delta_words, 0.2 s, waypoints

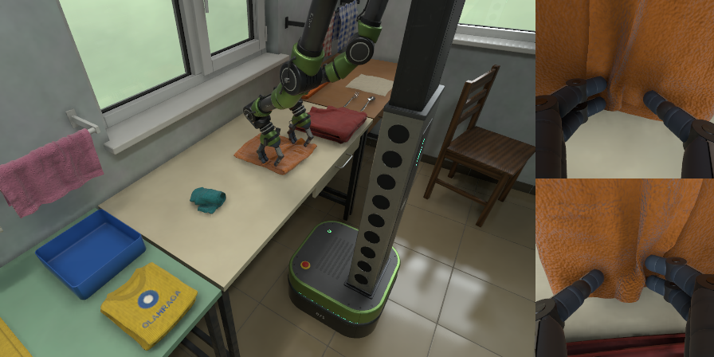R 130 810 1294, -2 100 1, -82 -2 58, 42, tips 0 -30 145, 12 29 146, -12 29 146. L -10 810 1143, -2 100 1, 85 2 -53, 37, tips 0 28 145, 12 -27 146, -12 -27 146. Base. Camera 979, -2 62 78, 100 3 0

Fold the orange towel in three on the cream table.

R left 1 down 1 away 1 cw 1 open 8t500496501i500506501m500505501 L right 1 down 2 near 1 tipaway 0 open 7t500503500i500496500m500497501 B500500500
